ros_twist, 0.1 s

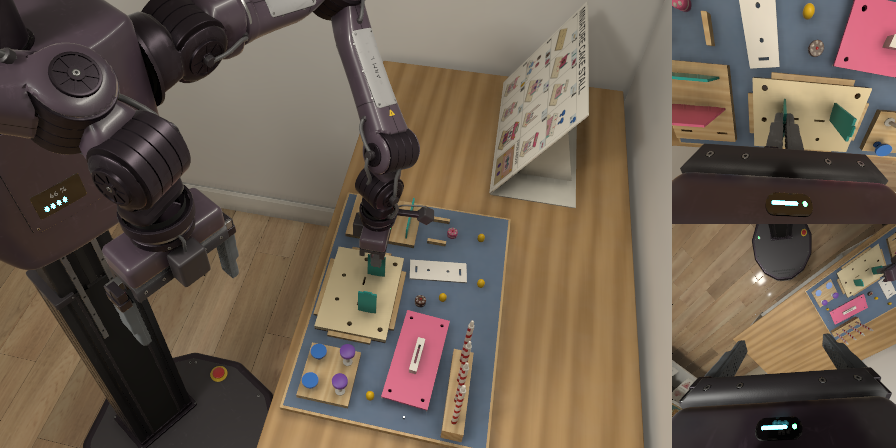R 376 -15 520, 0 0 -100, 0 100 0, 110. L 276 426 79, 0 0 -100, 51 -86 0, 3. Base. Camera 783 -181 1114, -46 45 -76, 72 70 -2

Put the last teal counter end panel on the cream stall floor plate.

right_twist: {linear: {x: 0.000, y: 0.000, z: 0.000}, angular: {x: 0.00, y: 0.00, z: 0.00}}
right_gripper: {position: 0.110}
left_twist: {linear: {x: 0.000, y: 0.000, z: 0.000}, angular: {x: 0.00, y: 0.00, z: 0.00}}
left_gripper: {position: 0.015}
cmd_vel: {linear: {x: 0.000, y: 0.000}, angular: {z: 0.00}}
